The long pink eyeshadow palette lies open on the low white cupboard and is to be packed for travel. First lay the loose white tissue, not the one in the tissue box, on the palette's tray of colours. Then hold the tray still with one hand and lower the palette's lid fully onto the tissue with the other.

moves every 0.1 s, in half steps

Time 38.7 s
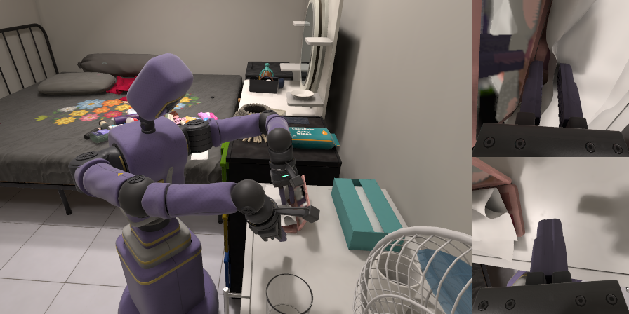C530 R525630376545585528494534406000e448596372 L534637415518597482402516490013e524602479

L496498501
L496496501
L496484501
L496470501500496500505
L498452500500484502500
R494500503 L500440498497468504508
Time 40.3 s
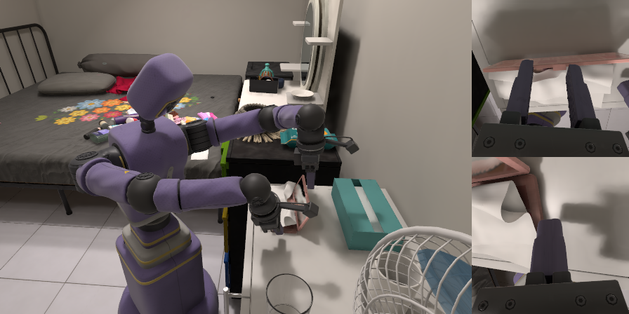C530 R525635387536589528491533406000e451596375 L548618412512599498476501403030e524592462

L510534497499468504500
L500528500500484502500
L496514501
L496504501
hold
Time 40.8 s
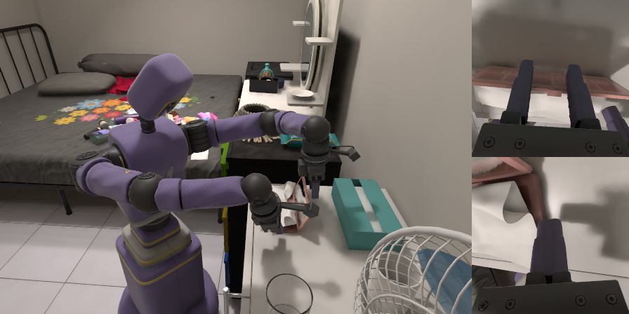C530 R525635387535589528491533406000e451596376 L550625411510599500493501400030e524594461

hold
L496498499500498500500
hold
R492498501 L496498501
R488498502
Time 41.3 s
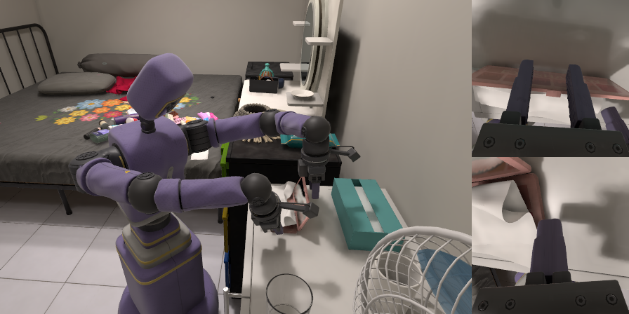C530 R525635387535589528490534406000e451596376 L550625411510599500493501400030e524594461

hold
hold
hold
R497502504
R501504504
R503506506
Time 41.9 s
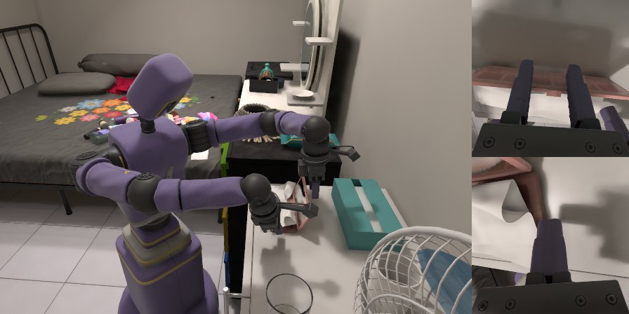C530 R525636387535589528491533406000e451597376 L550625411510599500493501400030e524594461

R503508506
R499508506
R497508506
R496508501
R494506501
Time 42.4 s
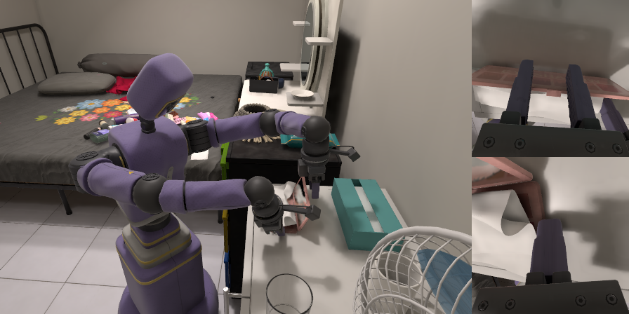C530 R527638388535589528491534406000e453598378 L550625411510599500493501400030e524594461

R494504501
R494506501
hold
hold
L488496500
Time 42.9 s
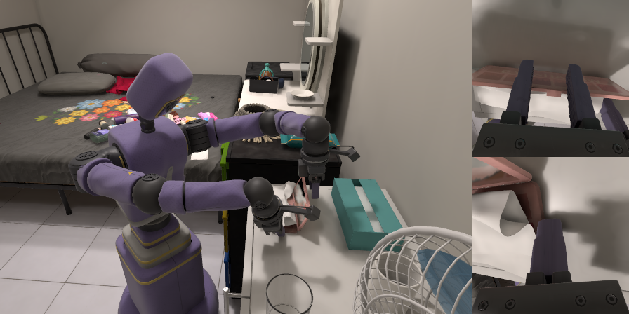C530 R526639388535589529491534406000e453598377 L550625411510599500493501400030e524594461

R494508501 L475496503498502498500
L467494504
R494508501498500502500 L463494503
L457496502
L453498504
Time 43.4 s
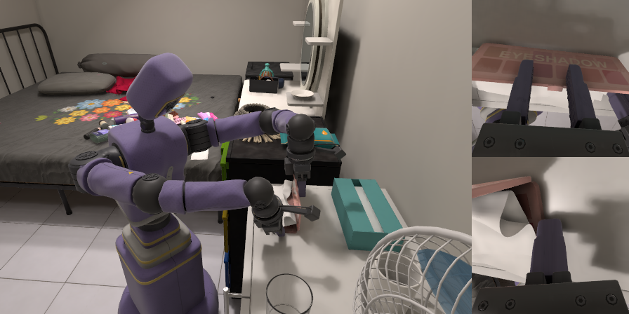C530 R526639388535589529490534406000e453598378 L540624412511599499492500400030e525595464

L451504503
L451514503
L455522504500500502500
L461526503e501506508
R494506501 L467528502e501506506
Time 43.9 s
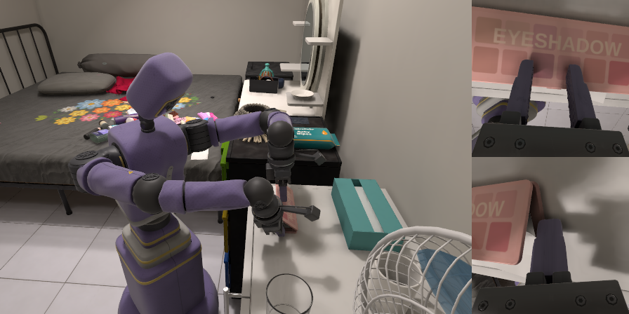C530 R526639388535589529490534406000e453598378 L529629413511599499492500400030e525596467

R494504501 L475528503e501510504
L482526501
R494502501 L488522500
L492516501
L494510501
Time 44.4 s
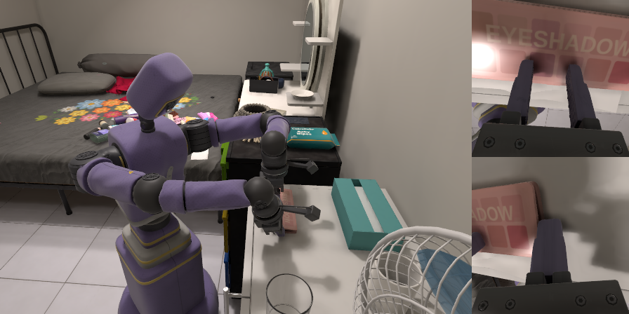C530 R526639388535589528490534406000e453598378 L526635413511599499492500400030e525598468

R494502497 L496510501
R495500493 L498508502
R495500495 L498506500
L498506500
R495500503 L498508502
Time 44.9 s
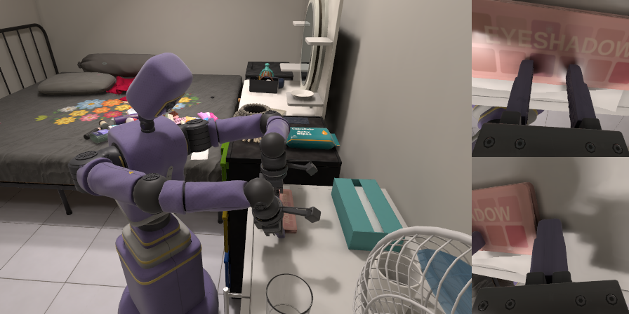C530 R526639387535589528490533406000e453598378 L526636413511599499492500400030e525599469

R495500505 L498512502
R495500505 L498516502
L498516502
R495500503 L498516500
L498518500
hold
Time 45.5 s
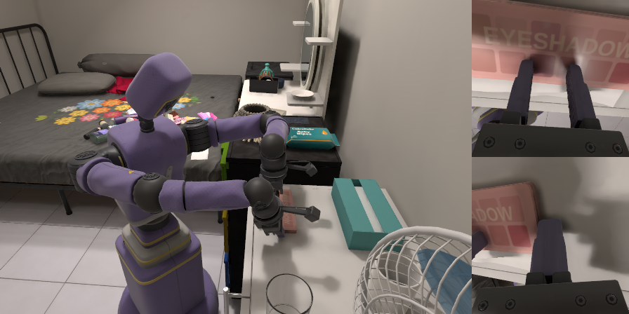C530 R526639388535589528490533406000e453599378 L526637413511599499492500400030e525599469

hold
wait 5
R494492497 L498508502
R491484491500500500510 L498494502500500500503
R482468485500500500509 L495472503
R468450481500500498533 L491448509500500498516
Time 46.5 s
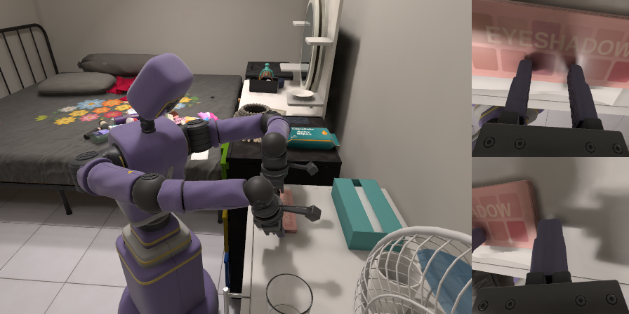C530 R525636386535590528490533406003e452597377 L526635413510599499493500400033e525598469

R450436481 L481432522
R438428481500500500540 L475426535500500500515e492468515
R436424483500500500540 L472424545e489464523
R437426485500500500540 L471426547500500500508e484458526
R451442489502500502530 L477440537e485464520
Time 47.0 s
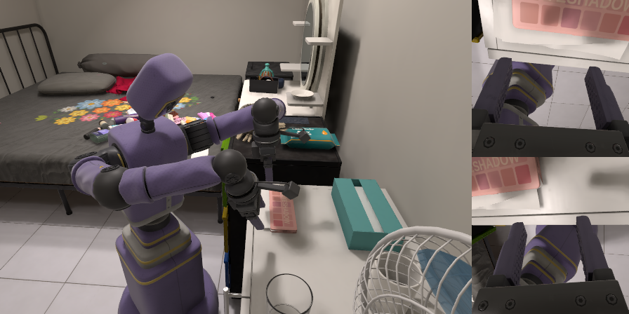C530 R511616380536589527490533406052e438586367 L520615423511599499492499400067e522589475

R467464493 L482458526e488474512
R482484496 L490478513
L495492505
hold
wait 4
R498500500
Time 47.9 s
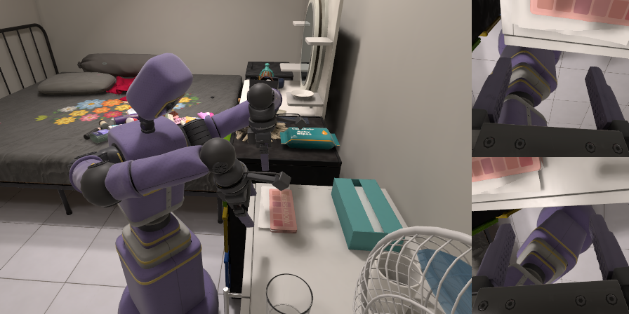C530 R507611379535589528490533406068e435583366 L518609426511599499492500400067e520586477

hold
hold
hold
hold
hold
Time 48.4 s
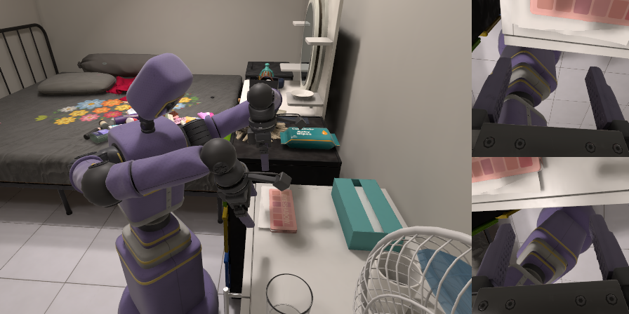C530 R507612379535589528490533406068e436583366 L518610426511599499492500400067e521586477

hold
hold
hold
hold
hold
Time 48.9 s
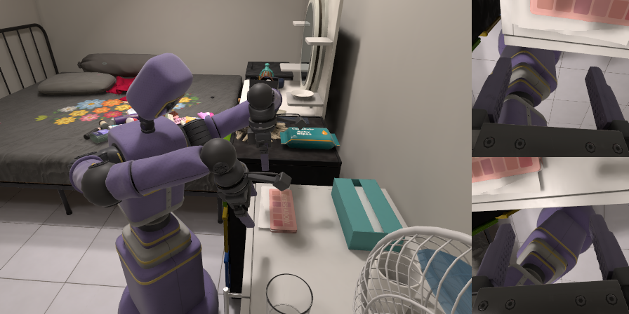C530 R507612379535589528490533406068e436583366 L518610426511599499492500400067e521586477

done
